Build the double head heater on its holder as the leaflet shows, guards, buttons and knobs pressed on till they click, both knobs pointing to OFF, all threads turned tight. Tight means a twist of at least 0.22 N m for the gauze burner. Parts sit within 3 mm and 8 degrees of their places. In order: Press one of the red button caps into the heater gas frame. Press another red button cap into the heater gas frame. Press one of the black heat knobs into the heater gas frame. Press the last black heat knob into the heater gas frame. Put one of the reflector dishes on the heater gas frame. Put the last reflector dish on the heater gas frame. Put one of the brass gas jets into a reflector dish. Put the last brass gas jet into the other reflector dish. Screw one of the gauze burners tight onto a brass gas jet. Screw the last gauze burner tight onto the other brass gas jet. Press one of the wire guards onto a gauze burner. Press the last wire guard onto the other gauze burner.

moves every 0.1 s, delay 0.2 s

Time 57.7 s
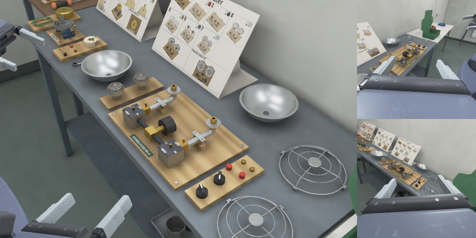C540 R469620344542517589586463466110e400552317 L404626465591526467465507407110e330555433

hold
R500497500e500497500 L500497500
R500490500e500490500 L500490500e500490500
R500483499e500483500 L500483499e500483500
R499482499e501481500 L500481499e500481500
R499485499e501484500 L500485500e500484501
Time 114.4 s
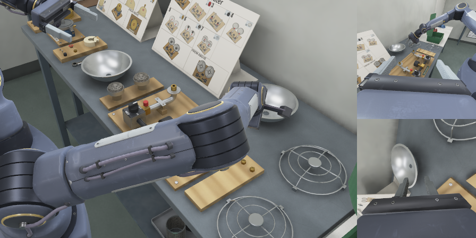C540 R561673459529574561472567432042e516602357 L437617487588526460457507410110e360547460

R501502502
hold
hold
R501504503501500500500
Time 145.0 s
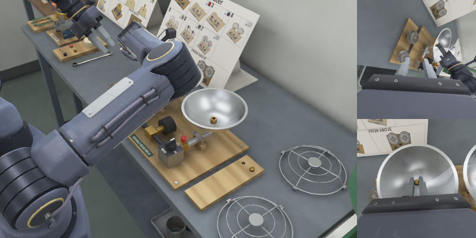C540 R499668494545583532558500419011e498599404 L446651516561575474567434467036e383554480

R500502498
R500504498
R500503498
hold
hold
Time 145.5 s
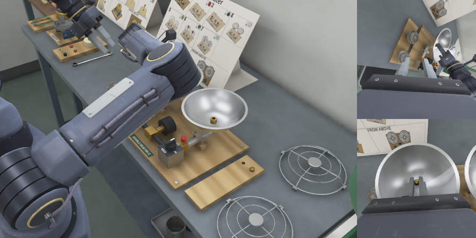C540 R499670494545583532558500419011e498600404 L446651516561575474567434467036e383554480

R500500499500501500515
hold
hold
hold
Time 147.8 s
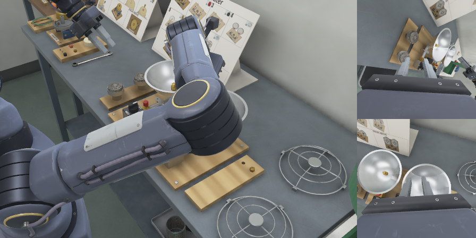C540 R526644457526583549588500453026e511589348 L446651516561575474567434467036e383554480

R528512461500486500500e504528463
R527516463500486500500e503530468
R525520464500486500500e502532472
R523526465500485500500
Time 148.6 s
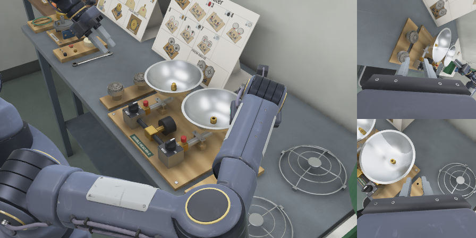C540 R549661426503583556600500495026e513615322 L446651516561575474567434467036e383554480

R501542494500492500500
R498534500
R497523502500499499500
R498511501
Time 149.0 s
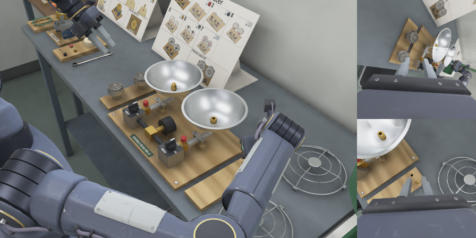C540 R551680421494583556600501509026e514628322 L446651516561575475567434467036e383554480

R499504500
hold
hold
hold
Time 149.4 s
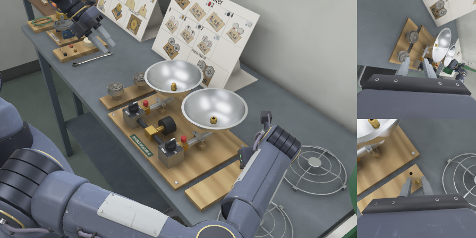C540 R551685422495583556600500510026e514629322 L446651516561575474567434467036e383554480

hold
R498498500
hold
R499499500
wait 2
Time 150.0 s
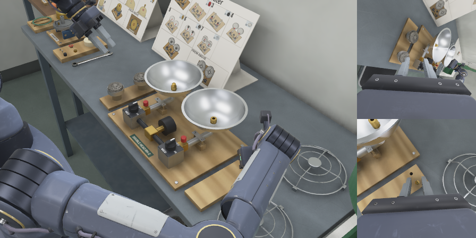C540 R551685422495583556600500510026e514629322 L446651516561575474567434467036e383554480

R499506500
R500512500500500501474
R500510500
hold
hold
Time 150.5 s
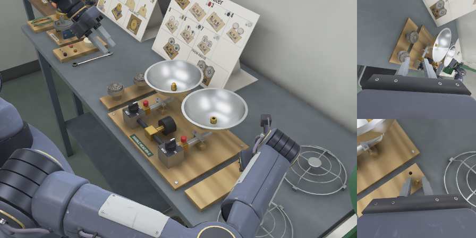C540 R551688422494583556600501510026e514631323 L446651516561575474567434467036e383554480

hold
hold
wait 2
R500489499
R500477498500501500500
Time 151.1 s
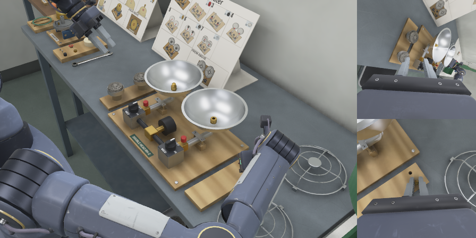C540 R551688422494583556600501510011e514631323 L446651516561575474567434467036e383554480

R501467497500505500500e499483496
R503461497500510500500e498478495
R502459499500514500500
R498461504500517500500
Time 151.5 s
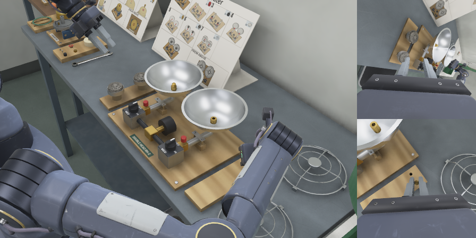C540 R552678421497583556600501504011e513624321 L446651516561575474567434467036e383554480

R493465510500518500500
R489468515500518500500
R485472520500518500500
R482478523500518500500
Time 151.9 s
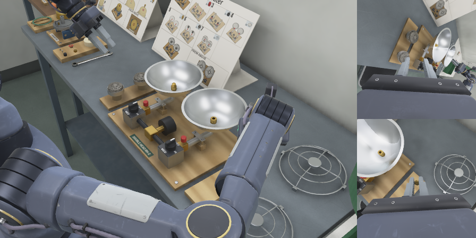C540 R550662424511583555598501479011e512608322 L446651516561575474567434467036e383554480

R480484526500518500500
R478488527501518499500e498472530
R477493528501519499500e499478534
R477497528500519500500e501483539
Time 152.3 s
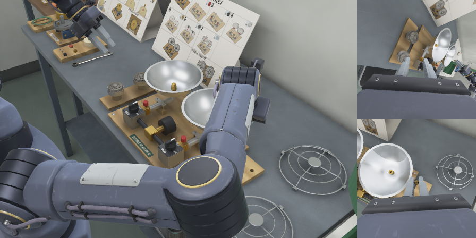C540 R543654435526583549589500454011e510594332 L446651516561575475567434467036e383554480

R477503528500519501500e502489543
R478509526500518500500e502495543
R481517522500517500500
R485523517501515500500
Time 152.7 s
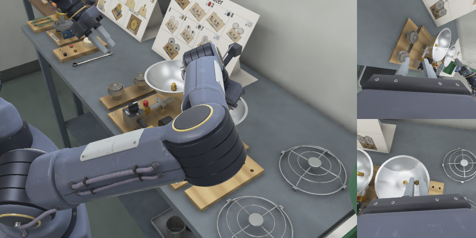C540 R533654448538583540572500431011e511588350 L446651516561575475567434467036e383554480

R490525510501509500500
R496521503500503500500
R499512499500501500500
R499504499
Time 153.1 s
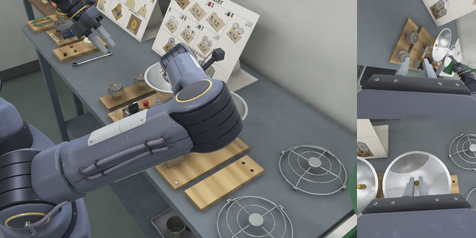C540 R528664454545583533559500419011e512592361 L446651516561575474567434467036e383554480

hold
hold
hold
hold
hold
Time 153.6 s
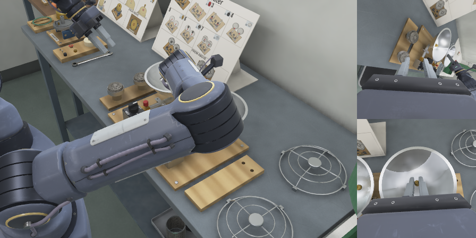C540 R528666454545583533558500419011e513593362 L446651516561575474567434467036e383554480

R500499498
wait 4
R499500499
R499502499
R499504499
R499504499
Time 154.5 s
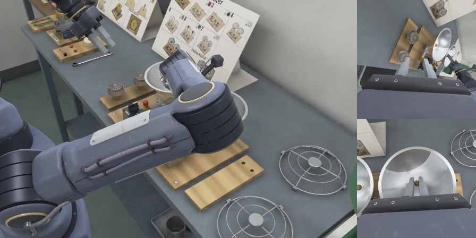C540 R528666454545583533558500419011e513593362 L446651516561575474567434467036e383554480

R499503499
R499502499
hold
hold
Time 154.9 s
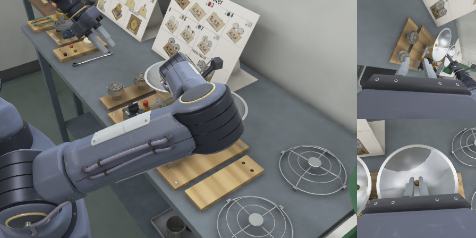C540 R528668454545583533558500419011e513594362 L446651516561575474567434467036e383554480

hold
R500502499
R500504499
R500503499
hold
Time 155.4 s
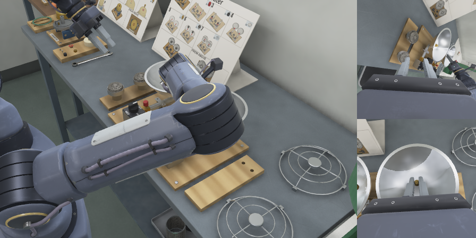C540 R528669454545583533558500419011e513594362 L446651516561575474567434467036e383554480

R499500499
hold
R499500499500501500515
hold
R499500499500500501500
hold
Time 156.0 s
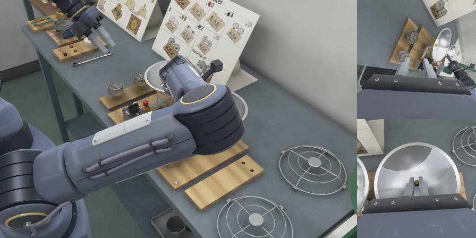C540 R528670454546583533558500418011e513594362 L446651516561575474567434467036e383554480

R500500499500500500500
hold
hold
hold
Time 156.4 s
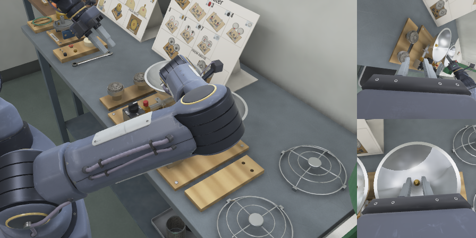C540 R528670454545583533558500418026e513594362 L446651516561575474567434467036e383554480

R499490499 L501503496502502502500
R500479498500500500528e497492495 L502508493503505503539
R503469492500502499500e495486489 L502510491505508505500
R506465483501505498500 L501509491507510506500
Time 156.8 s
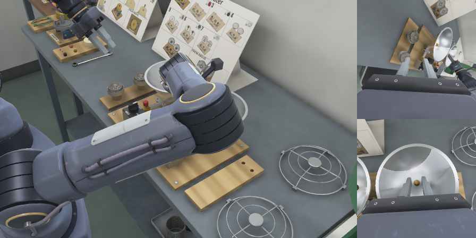C540 R528666454545583533558500419026e513592361 L446653515559577474568436463036e384554480

R511468471502508496500 L501509491508512507500
R515475461502511494500 L501509491508513508500
R517482454502512494500 L502509491509513508500
R518489452502512494500e487485469 L501509492509512508500
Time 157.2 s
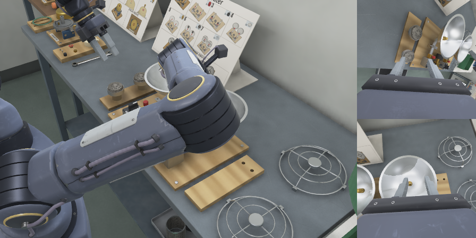C540 R533652442554579529548499412054e508582351 L447657511545585474566448445073e388554479

R518495451502513493500e489490471 L501509492509512508500
R519500450502513493500e488491473 L502510491509513508500
R518504451501512494500e488493476 L501510492508513508500
R518506452501512494500e490496478 L501509492508513508500
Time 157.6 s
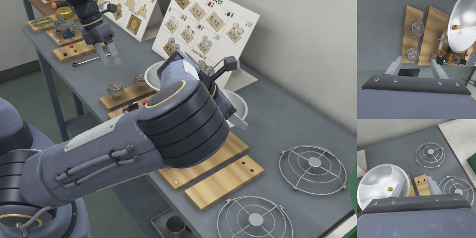C540 R541650421566573520531498405054e502576337 L448662508530593479558465427075e393554476

R517509452502513493500e493499480 L501509493509513508500
R516511453502512494500e495501482 L501510494509512507500
R515512455502511494500e497504483 L500511494508512508500
R514512460501510495500e498506485 L500510495508513508500
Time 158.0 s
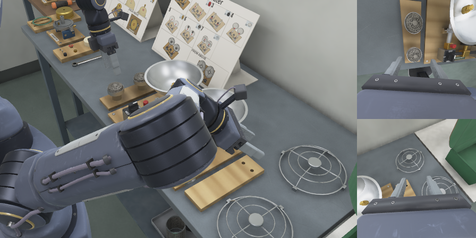C540 R548654400575566509512499401054e498575328 L449666505515598487546481413075e399554474

R511510468501506497500 L500511496508513507500
R507506477500503498500 L499511498507511506500
R502502488 L498513499506507505500
R500500497 L499514499504504503500
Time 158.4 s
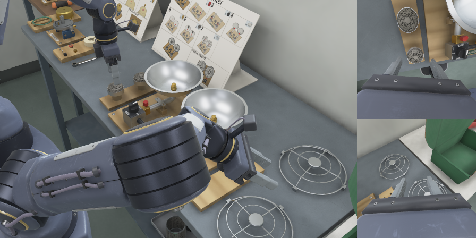C540 R554658386579562502503500400054e496577322 L449671503503600497530496405075e407555470

L499509499501502501500
R499499500 L499503500
hold
hold
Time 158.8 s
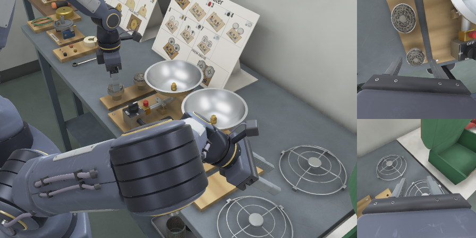C540 R554659385579562502502500400054e496577322 L449676503500600500526500404075e411557470

hold
hold
hold
R498499501
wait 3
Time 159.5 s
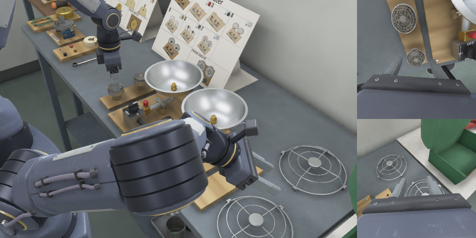C540 R554659385579562501502500400054e496577322 L449676503500600500526500404075e411557470

L498505500
L498511500
L498514500
L499515500501500500500e508508508
L499514500
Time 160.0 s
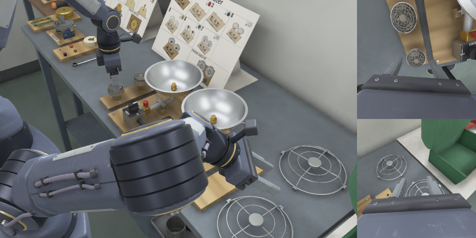C540 R554659385579562502502500400054e496577322 L449680503500600500526500404075e413559471

L498513500
L499507500
hold
hold
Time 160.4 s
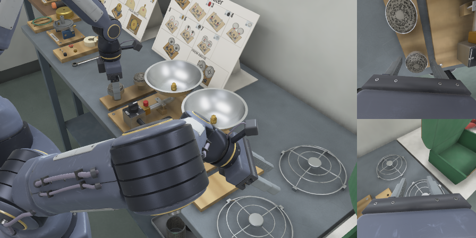C540 R554659385579562502502500400054e496577322 L449685503500600501526501404075e416561474

L499499500500500500460
L499500500500500500460
L499500499500500500460
L499499499500500500460
L499499500500500500460
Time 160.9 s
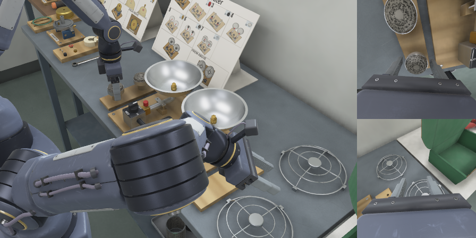C540 R554659385579562502502500400054e496577322 L449685504500600501526501404059e416561474

L499499500500500500490
L499499500500500500490
L499499500500500500490
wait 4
L499489500
L499477500
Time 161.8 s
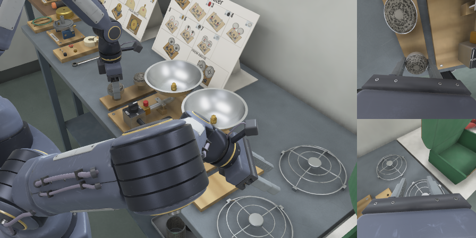C540 R554659385579562502502500400054e496577322 L449685504499600501526501404055e416561474

L499466500
L500459499500502500500
L511457492500505500500
L522460484500508500500
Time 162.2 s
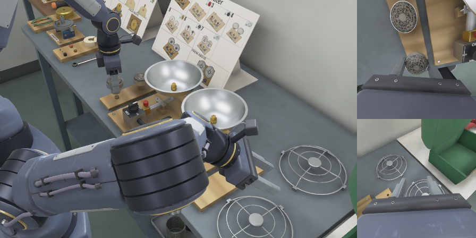C540 R554659385579562502502500400054e496577322 L449674504500600501526501403055e408555469

L532465479500510500500
L536471476500510500500
L538477474500510500500
L540480473500511500500
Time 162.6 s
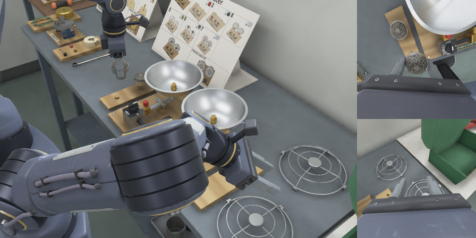C540 R554659385579562501502500400054e496577322 L460657497500600501514501401055e407552462

L541484473499511500500
L543486472499511500500
L543490471500511500500e525511493
L542493472500510499500
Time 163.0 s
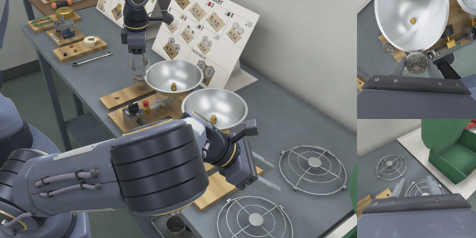C540 R554659385579562502502500400054e496577322 L478649485499600500497500400055e416554457

L542495472500510499500
L542498472500511500500
L543501471500511500500
L542505472500510499500
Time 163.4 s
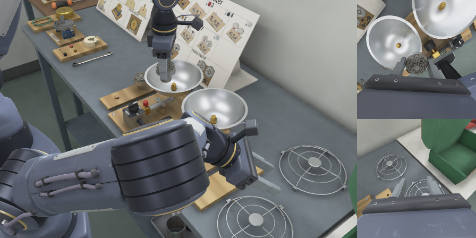C540 R554659385579562502502500400054e496577322 L497647472499600501481501402055e428561453

L540510473500510499500
L539516474500511499500
L534524477500509499500
L526529483500506499500
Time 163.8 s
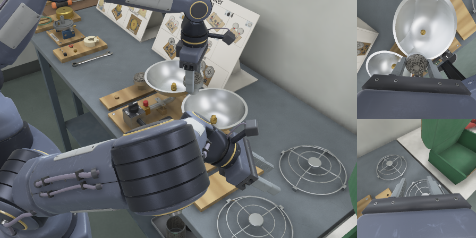C540 R554659385579562502502500400054e496577322 L516650459499600501466501406055e443574448

L515528490
L505523497500501500500
L500512500
L499503500
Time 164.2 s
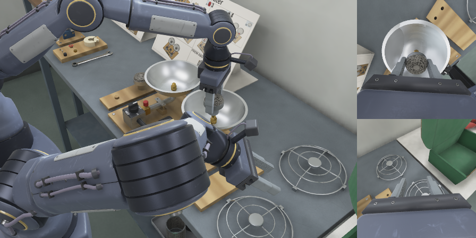C540 R554659385579562502502500400054e496577322 L526662453499600501458501409055e450585445

L498499500500500499500
hold
hold
R499499500
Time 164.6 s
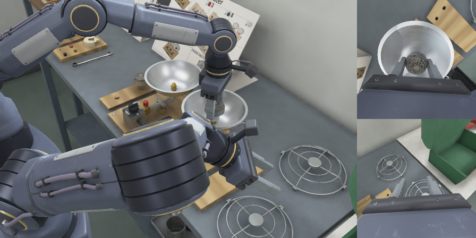C540 R554659385579562502502500400054e496577322 L526665453500600501458501409055e450585445

hold
hold
L498498501
hold
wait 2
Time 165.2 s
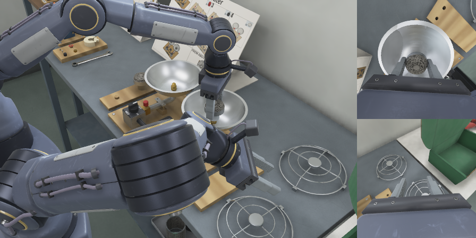C540 R554659385579562502502500400054e496577322 L526664453500600501458501409055e450585445

L499499500
L499500500499500500500
L499501500
L499503501
L498504500
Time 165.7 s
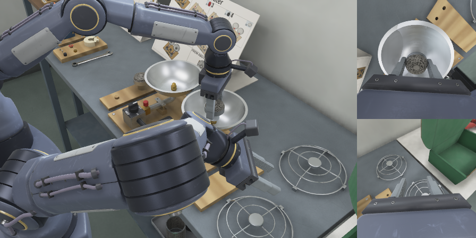C540 R554659385579562502502500400054e496577322 L526665453500600500458500409055e451586446

L498503500
hold
hold
hold
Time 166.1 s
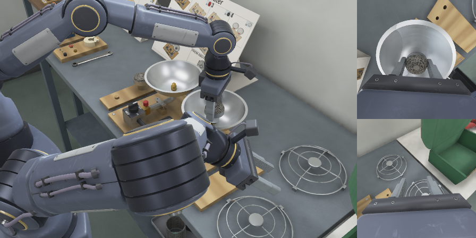C540 R554659385579562502502500400054e496577322 L526666453500600500458500409055e451586446

L499501500
L499502500
L498503500
L498502500500504500500
L499502500500523500500
